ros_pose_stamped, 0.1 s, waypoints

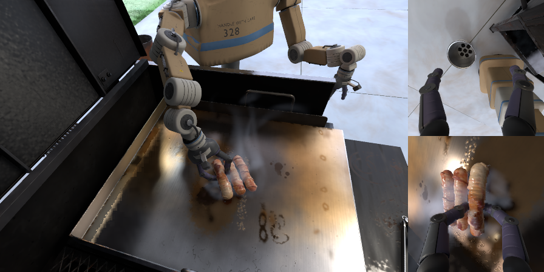R 587 -414 207, 30 33 -90, -24 -88 -40, 22, tips 0 -19 146, 0 19 147. L 452 279 112, 0 0 -100, 0 -100 0, 126, tips 0 75 146, 0 -74 147. Camera 944 -624 806, -64 29 -71, 47 88 -6
right_pose: {position: {x: 0.5869, y: -0.4144, z: 0.2072}, orientation: {x: -0.962, y: 0.151, z: -0.127, w: 0.190}}
right_gripper: {position: 0.0216}
right_thumb: {thumb_x: 0.0000, thumb_y: -0.0192, thumb_z: 0.1463}
right_index: {index_x: 0.0000, index_y: 0.0190, index_z: 0.1467}
left_pose: {position: {x: 0.4519, y: 0.2795, z: 0.1117}, orientation: {x: -1.000, y: 0.000, z: 0.001, w: 0.001}}
left_gripper: {position: 0.1261}
left_thumb: {thumb_x: 0.0000, thumb_y: 0.0746, thumb_z: 0.1460}
left_index: {index_x: 0.0000, index_y: -0.0741, index_z: 0.1465}

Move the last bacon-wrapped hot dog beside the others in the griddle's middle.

right_pose: {position: {x: 0.5879, y: -0.4136, z: 0.2047}, orientation: {x: -0.962, y: 0.150, z: -0.128, w: 0.189}}
right_gripper: {position: 0.0389}
right_thumb: {thumb_x: 0.0000, thumb_y: -0.0290, thumb_z: 0.1465}
right_index: {index_x: 0.0000, index_y: 0.0282, index_z: 0.1471}
left_pose: {position: {x: 0.4520, y: 0.2792, z: 0.1118}, orientation: {x: -1.000, y: 0.000, z: 0.001, w: 0.000}}
